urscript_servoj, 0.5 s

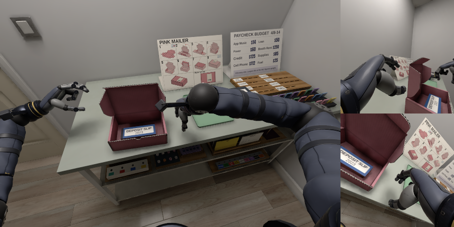R joints 73 45 -70 128 48 -95 76, 483 -134 922, 1 1 -100, 100 -3 1, 59, tips 15 10 124, 24 85 126, 6 84 126, -10 40 66, -21 39 59. L joints 43 35 -14 61 130 -74 -41, 623 237 981, -5 -93 -36, -67 30 -68, 59, tips 15 -10 125, 24 -84 126, 6 -84 125, -10 -40 66, -22 -39 60. Torso joints 614. Base. Head -12 45. Camera 130 -16 1328, 70 -14 -70, -20 -98 0
servoj([1.2722, 0.7790, -1.2303, 2.2367, 0.8338, -1.6641, 1.3331]) # right
rq_move(98) # right
set_thumb([0.015, 0.010, 0.124]) # right
set_index([0.024, 0.085, 0.126]) # right
set_middle([0.006, 0.084, 0.126]) # right
set_ring([-0.010, 0.040, 0.066]) # right
set_little([-0.021, 0.039, 0.059]) # right
servoj([0.7458, 0.6116, -0.2524, 1.0655, 2.2759, -1.2832, -0.7108]) # left
rq_move(99) # left
set_thumb([0.015, -0.010, 0.125]) # left
set_index([0.024, -0.084, 0.126]) # left
set_middle([0.006, -0.084, 0.125]) # left
set_ring([-0.010, -0.040, 0.066]) # left
set_little([-0.022, -0.039, 0.060]) # left
set_torso([0.614])
set_base([0.000, 0.000, 0.0000])
set_head([-0.2013, 0.7786])

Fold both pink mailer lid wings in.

servoj([1.1417, 1.0718, -1.0977, 2.2238, 0.9215, -1.1693, 1.1120]) # right
set_index([0.024, 0.084, 0.126]) # right
set_ring([-0.010, 0.040, 0.065]) # right
rq_move(98) # left
set_thumb([0.015, -0.009, 0.125]) # left
set_index([0.024, -0.083, 0.126]) # left
set_base([0.000, 0.000, -0.0001])
